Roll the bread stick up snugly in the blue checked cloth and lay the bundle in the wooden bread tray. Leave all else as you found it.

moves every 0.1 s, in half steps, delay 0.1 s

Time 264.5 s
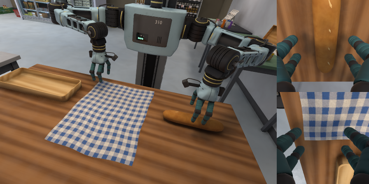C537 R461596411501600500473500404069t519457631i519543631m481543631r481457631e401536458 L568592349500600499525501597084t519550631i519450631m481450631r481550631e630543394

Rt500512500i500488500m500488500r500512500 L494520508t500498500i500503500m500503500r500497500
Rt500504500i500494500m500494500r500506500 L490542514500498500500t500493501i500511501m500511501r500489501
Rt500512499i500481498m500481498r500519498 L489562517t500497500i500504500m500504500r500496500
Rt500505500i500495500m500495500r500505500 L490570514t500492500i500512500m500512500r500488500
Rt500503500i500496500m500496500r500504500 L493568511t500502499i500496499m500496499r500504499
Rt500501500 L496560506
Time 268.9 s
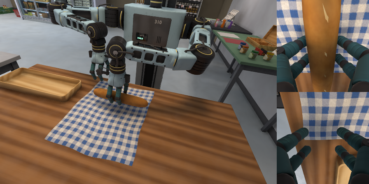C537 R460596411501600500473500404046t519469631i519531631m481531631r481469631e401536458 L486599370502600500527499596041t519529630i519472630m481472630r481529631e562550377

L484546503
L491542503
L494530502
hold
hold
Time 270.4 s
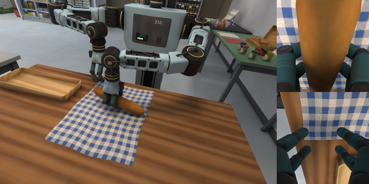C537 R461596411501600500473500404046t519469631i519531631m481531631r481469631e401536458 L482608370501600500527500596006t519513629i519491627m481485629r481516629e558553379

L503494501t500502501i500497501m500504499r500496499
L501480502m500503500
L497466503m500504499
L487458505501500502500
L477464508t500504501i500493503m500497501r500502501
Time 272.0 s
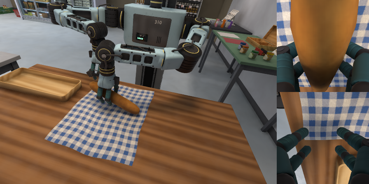C537 R461596411501600500473500404046t519469631i519531631m481531631r481469631e401536458 L476604372500600500527500596033t519525631i519476631m481475632r481525632e553551380

L501524502m500487498r500513498
L501520502i500496500m500499500r500500501
L501512502m500505501r500494501
L501506502m500506501
hold
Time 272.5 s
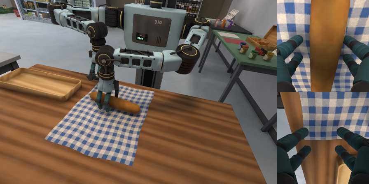C537 R461596411501600500473500404046t519469631i519531631m481531631r481469631e401536458 L476608372500600500527500596066t519541631i519459631m481455630r481545631e552553381

hold
hold
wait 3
L506496500492502503500t500503500i500497500m500497500r500503500
L515494499485504505500
L523490499473506509500
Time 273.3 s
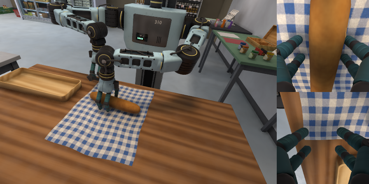C537 R461596411501600500473500404046t519469631i519531631m481531631r481469631e401536458 L476608372499600498528502596068t519542631i519458631m481458631r481542631e552553381

L531488498464506512500m500499500
L534488499460508514500
L534488501460508514500
L530490500465508510500
L522492501475506508500
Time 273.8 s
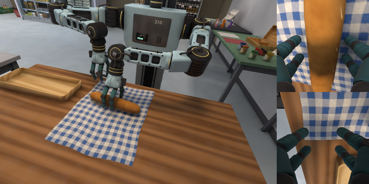C537 R461596411501600500473500404046t519469631i519531631m481531631r481469631e401536458 L482606371490595472532530590071t519544631i519456631m481456631r481544631e564552377

hold
hold
hold
hold
Lt500494500i500505500m500506500r500493500
L503498501t500488500i500512500m500512500r500487500
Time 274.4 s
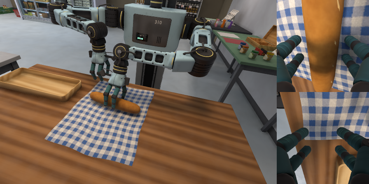C537 R461596411501600500473500404046t519469631i519531631m481531631r481469631e401536458 L483606371487593467532536588071t519544631i519456631m481456631r481544631e566552376

Lt500488500m500512500
Lt500494500i500511500m500511500r500490500
Lt500497499i500505499m500505499
Lt500494499i500509499m500509499r500490499
Lt500491498i500512498m500512498r500486498
L502496499504500499500
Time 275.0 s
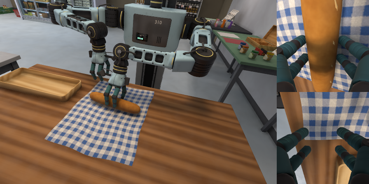C537 R461596411501600500473500404046t519469631i519531631m481531631r481469631e401536458 L483605370487594467532535588050t519533631i519466631m481467631r481533631e566552376

L502494499511498494500
L501492497522498490500i500511498m500511498e485488501
L499490496534496488500e478490503
L497490497540496488500
L497494497544494487500
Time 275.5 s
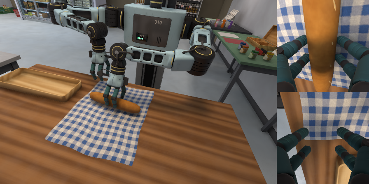C537 R461596411501600500473500404046t519469631i519531631m481531631r481469631e401536458 L483605370493597479533522592045t519530630i519469631m481470631r481530631e564551376

L497496497546494486500
L494500496546494486500
L496500495546494486500t500496500i500507499m500508499r500491498
L496500495544494487500t500497500m500507499r500492498
L497502497542496488500t500498500i500505499m500506499r500493498
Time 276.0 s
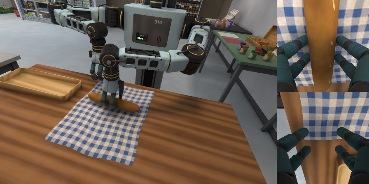C537 R461596411501600500473500404046t519469631i519531631m481531631r481469631e401536458 L482605370503599511529489595043t519529630i519470631m481471631r481529631e557551379

L499506498539498489500i500504499m500505499r500494499
L500508500529498492500t500499500m500504499r500495499
L502506499520500495500i500503500
L503504501509500497500m500503500r500496500
L503500501t500499500
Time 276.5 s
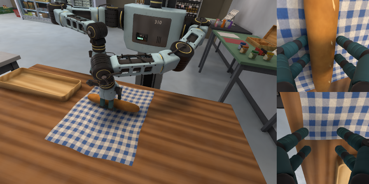C537 R461596411501600500473500404046t519469631i519531631m481531631r481469631e401536458 L482606369509594533526466590043t519529631i519470631m481471631r481529630e547551384

Lm500504499r500496499
L503498501500500500500
hold
Li500504499r500495499
hold
Lt500499500i500502500m500502500r500497500
Lt500499500i500500501m500500501r500500501
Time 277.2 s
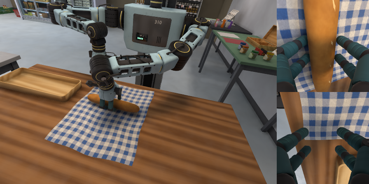C537 R461596411501600500473500404046t519469631i519531631m481531631r481469631e401536458 L482606370510593534526464590044t519530631i519470631m481470630r481530630e545551385

Lt500502500i500498500m500498500r500502500
Lt500505500i500496500m500496500r500504500
Lt500511500i500491500m500491500r500510500
Lt500509500i500491500m500491500r500508500
Li500494500m500494500
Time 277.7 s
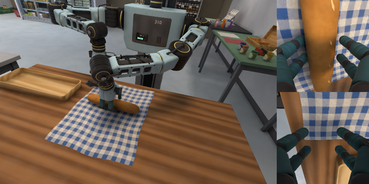C537 R461596411501600500473500404046t519469631i519531631m481531631r481469631e401536458 L482606369510593534526464590057t519537631i519463631m481464631r481536631e545551385

Li500498500
L503498501
Lr500501500
L503496501
L502494499
L501482496498500501500
L501464489492500503500
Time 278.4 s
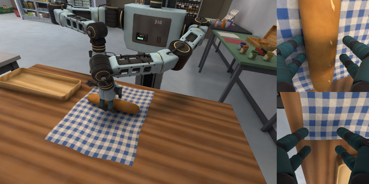C537 R461596411501600500473500404046t519469631i519531631m481531631r481469631e401536458 L481605369510594534526465590065t519540631i519460631m481460631r481540631e545551385

L500444487485500505500
L501428489477498506500
L514428504473498507500
L536440524471500508500e578482461
L565462548475500508500
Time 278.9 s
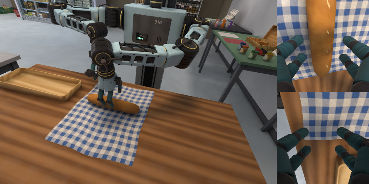C537 R461596411501600500473500404046t519469631i519531631m481531631r481469631e401536458 L482594367506597522527477594065t519540631i519460631m481460631r481540631e549547381

L590482565479500507500
L606498576485500505500
L612506582486500503500
R501502504 L615512583488500502500
R501510508 L612516582486500503500
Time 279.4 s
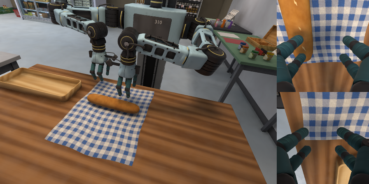C537 R461596411501600500473500404046t519469631i519531631m481531631r481469631e401536458 L499591379501600506527494596065t519540631i519460631m481460631r481540631e572549374

R500516513 L609524579490500501500
R501520515 L600536572494500500500e590518510
R501520516 L586546561
R501520516 L569548548
R500516513 L548538535
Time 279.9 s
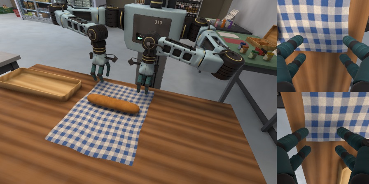C537 R461600413501600500473500404046t519469631i519531631m481531631r481469631e400537460 L519598393499600499527501596065t519540631i519460631m481460631r481540631e591553375

R501510508501500502500 L527524518
hold
hold
R501500502 L503500501
hold
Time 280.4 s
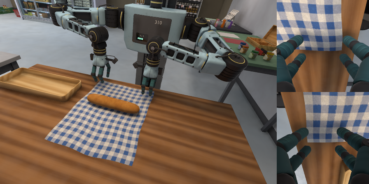C537 R460601414500600500473500404046t519469631i519531631m481531631r481469631e400538460 L523602396500600500527500596065t519540631i519460631m481460631r481540631e597555377

hold
hold
hold
R503498503
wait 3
R500512500 L504512505t500495500i500505500m500505500r500495500
R501524497 L504524507
R501532497 L505532509t500495500m500505500r500495500
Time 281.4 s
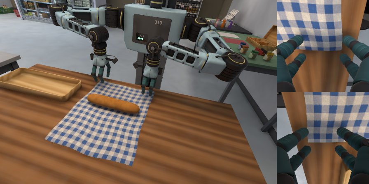C537 R460602414500600500473500404046t519469631i519531631m481531631r481469631e400539460 L523602396500600500527500596061t519538631i519461631m481461631r481538631e597556377

R499532498 L504532507t500495500i500505500m500505500r500495500
R500528500 L504530505t500495500i500505500m500505500r500495500
R500524500 L503526503t500498500i500503500m500503500r500497500
R501522502 L503522501t500494500i500509499m500509499r500491499
R501520502 L503520501t500498500i500504500m500504500r500497500
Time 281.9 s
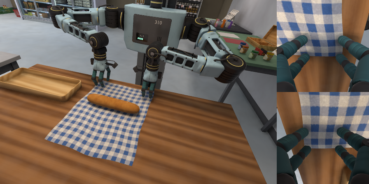C537 R460608414500600500473500404046t519469631i519531631m481531631r481469631e401540459 L524608397500600500527500596049t519532631i519467631m481467631r481532631e597558378

R503514501 L503514501t500499500i500501500m500501500r500500501
Lt500502500m500497500r500503500
Li500497500r500503500
Rr500499500 Lr500504500
Lt500503501m500497501
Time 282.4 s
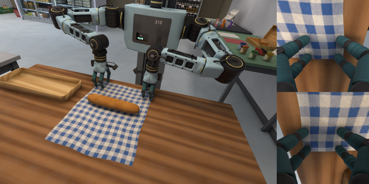C537 R460610414500600500473500404046t519469631i519531631m481531631r481469631e401541459 L524610397500600500527500596043t519530631i519471631m481471630r481529630e598559378

Li500497501m500496501r500504501
Rt500505500i500495500m500495500r500504500 Lt500496501i500504501m500503501r500497501
R501504497 L500506500i500504500m500504500
Rr500505500 L499506498t500495500i500505500r500496500
R499504496t500505500i500495500m500496500r500504500 L501506496t500494500i500505500m500505500r500495500
R499504496i500495500m500496500r500505500 L501506496t500494500i500505500r500495500
R499504496t500504500m500496500 L501506496t500495500i500505500m500504501r500495500
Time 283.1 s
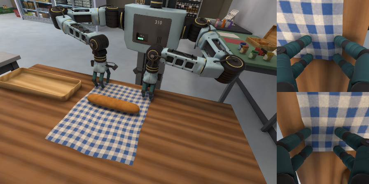C537 R460610413500600500473500404036t519474631i519527631m481527631r481473631e401541459 L524610397500600501527499596035t519525631i519474631m481474631r481526631e598559378

R499504496t500504500i500495500m500496500r500504500 L501506496t500494500i500505500m500504500r500495500
Rt500504500i500495500m500496500r500504500 L501506496t500495500i500505500m500504500r500495500
R499504498t500504500m500496500r500504500 L501506496t500495500i500505500m500505500r500495500
R501504497t500504500i500495500m500499500r500504500 L501506496t500495500i500505500r500495500
R501504496t500504500i500495500m500502500r500504500 L501506496t500495500i500505500m500504500r500495500
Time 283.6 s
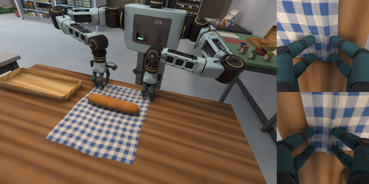C537 R460610412500600500473500404026t519480631i519522631m481522631r481478631e401541459 L524610396500600500527500596022t519518631i519479631m481479631r481520631e598559378

Rt500504500r500504500 Lt500495500i500505500m500504500r500495500
R499504498t500504500i500495500r500504500 L501506497t500495500i500505500m500504500r500495500
R499504498t500504500r500498500 L501506497t500495500i500505500m500504500r500496500
Rt500504500i500495500 Lt500495500i500505500m500504500r500496500
Rt500504500 Lt500495500i500505500m500504500r500496500
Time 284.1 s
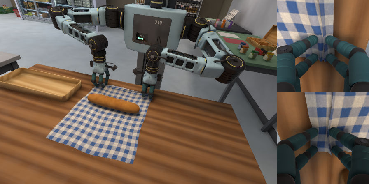C537 R460610412500600500473500404015t519485631i519517631m481524630r481482631e401541458 L523610395500600500527500596010t519510631i519485631m481484631r481513631e598558378

R501496497t500504500i500495500 L499498498t500495500i500506500m500504500r500496500
R504482492t500502500 L494486496t500495500m500499501r500496501
R504468486i500497499m500497500r500503500 L490470489t500494500i500506500r500496501
R501454478t500505498i500492497m500490498r500510498 L487456481t500494499i500507499m500497500r500496500
R498450475t500509496i500487494m500484496r500516495e503476484 L490450478i500507499r500495500
